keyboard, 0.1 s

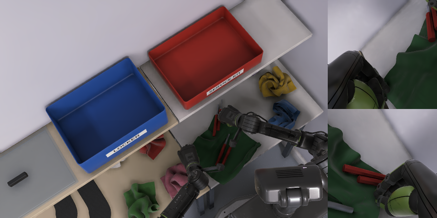R 89 1916 695, 2 99 16, -80 -8 59, 0, tips 15 45 123, 22 53 125, 4 49 125, -13 47 122, -28 49 109. L -70 1919 557, -9 96 27, 28 28 -92, 0, tips 21 -44 80, 18 -46 123, 7 -44 75, -10 -40 66, -22 -38 60. Base. Camera 1932, -9 92 37, 100 10 0

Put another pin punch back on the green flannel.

R> d3 w3 e1 L> a1 w6 e1 index -1 -1 1
